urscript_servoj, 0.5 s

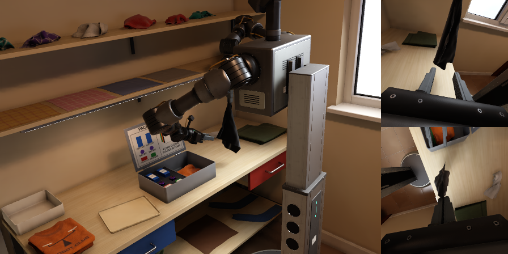R joints 106 21 -107 134 -72 3 121, 379 -152 1158, 0 0 -100, 98 -18 0, 2. L joints 57 28 -97 85 -26 31 36, 418 -4 990, -29 -88 -37, -95 32 0, 40. Torso joints 938. Base. Camera -683 1385 1746, 62 -70 -36, -77 -64 -7
servoj([1.8505, 0.3742, -1.8725, 2.3417, -1.2518, 0.0536, 2.1189]) # right
rq_move(251) # right
servoj([0.9943, 0.4856, -1.6987, 1.4805, -0.4516, 0.5450, 0.6228]) # left
rq_move(162) # left
set_torso([0.938])
set_base([0.000, 0.000, 0.0000])

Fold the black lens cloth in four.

servoj([1.8504, 0.3748, -1.8724, 2.3414, -1.2515, 0.0542, 2.1181]) # right
rq_move(245) # right
set_base([0.000, 0.000, 0.0001])
